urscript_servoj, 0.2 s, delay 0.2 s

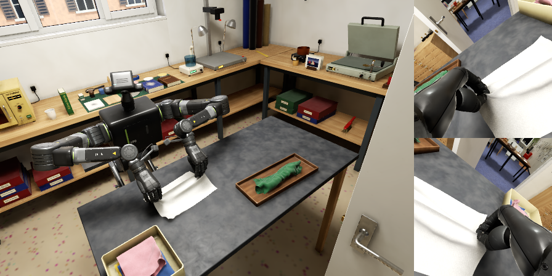R joints 127 40 -111 114 70 -63 80, 536 -115 63, 3 8 -100, 100 4 3, 0, tips 16 44 123, 22 52 126, 2 49 125, -12 47 121, -27 49 109. L joints 111 38 -91 115 63 -82 84, 523 92 63, 3 -7 -100, -100 -4 -3, 0, tips 12 -47 121, 22 -55 126, 5 -57 126, -12 -49 121, -28 -50 109. Torso joints 179. Base. Camera 1292 -344 823, -70 47 -54, 59 80 -8
servoj([2.2118, 0.6997, -1.9361, 1.9826, 1.2248, -1.1066, 1.3964]) # right
rq_move(255) # right
set_thumb([0.016, 0.044, 0.123]) # right
set_index([0.022, 0.052, 0.126]) # right
set_middle([0.002, 0.049, 0.125]) # right
set_ring([-0.012, 0.047, 0.121]) # right
set_little([-0.027, 0.049, 0.109]) # right
servoj([1.9310, 0.6584, -1.5807, 2.0097, 1.0932, -1.4279, 1.4607]) # left
rq_move(255) # left
set_thumb([0.012, -0.047, 0.121]) # left
set_index([0.022, -0.055, 0.126]) # left
set_middle([0.005, -0.057, 0.126]) # left
set_ring([-0.012, -0.049, 0.121]) # left
set_little([-0.028, -0.050, 0.109]) # left
set_torso([0.179])
set_base([0.000, 0.000, 0.0000])

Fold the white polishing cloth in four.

servoj([2.2518, 0.7120, -1.9122, 1.9962, 1.2759, -1.1429, 1.3824]) # right
set_thumb([0.020, 0.072, 0.107]) # right
set_index([0.019, 0.030, 0.116]) # right
set_middle([0.005, 0.040, 0.121]) # right
servoj([1.9843, 0.6645, -1.5742, 2.0162, 1.1514, -1.4386, 1.4455]) # left
set_thumb([0.019, -0.072, 0.107]) # left
set_index([0.019, -0.036, 0.116]) # left
set_middle([0.005, -0.045, 0.121]) # left
set_little([-0.028, -0.051, 0.109]) # left
